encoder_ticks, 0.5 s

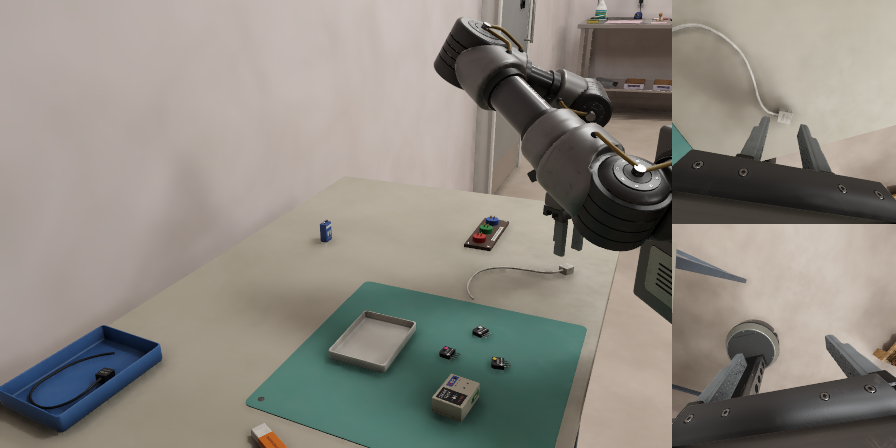R joints -10 138 21 117 -68 43 140, 392 -427 253, 0 0 -100, 0 -100 0, 110. L joints 118 19 -113 131 -63 12 41, 392 139 58, -1 0 -100, 36 -93 0, 40. Torso joints 644. Base. Camera -628 734 576, 92 -12 -38, -15 -99 -4
1932,3621,2288,3379,1272,2541,3636,110,3387,2263,763,3541,1330,2180,2513,40,644,0,0,2048

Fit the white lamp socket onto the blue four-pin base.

1932,3621,2288,3379,1272,2541,3636,110,3334,2250,743,3531,1332,2118,2512,40,644,0,0,2048
